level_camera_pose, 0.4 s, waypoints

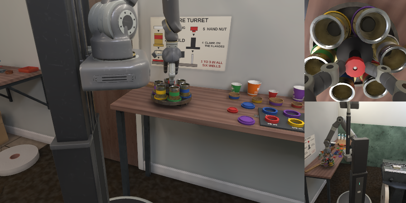R 99 330 1087, 1 100 2, 4 -2 100, 29, tips 0 -27 175, 30 126 155, 0 25 177, -30 118 163. Base. Camera 458, -1 39 92, 100 1 0
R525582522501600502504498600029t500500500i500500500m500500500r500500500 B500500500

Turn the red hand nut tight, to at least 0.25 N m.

R525582522502600501583498556014t500530486m500456477r500505495
